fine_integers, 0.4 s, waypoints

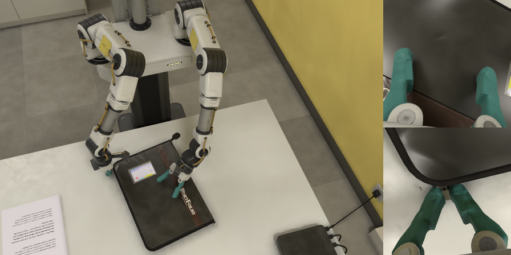R 424 -261 764, 1 0 -100, 99 16 1, 6. L 566 -54 788, 36 -74 -57, -90 -44 0, 72. Camera 1139 -139 2056, -53 16 -83, 28 96 1
42372,-26081,76442,20287,23958,83,617,56579,-5391,78785,20472,-12845,10719,7200

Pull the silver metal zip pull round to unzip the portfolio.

40449,-25560,76332,23627,20699,64,390,56588,-5382,78204,20559,-12869,10642,7200
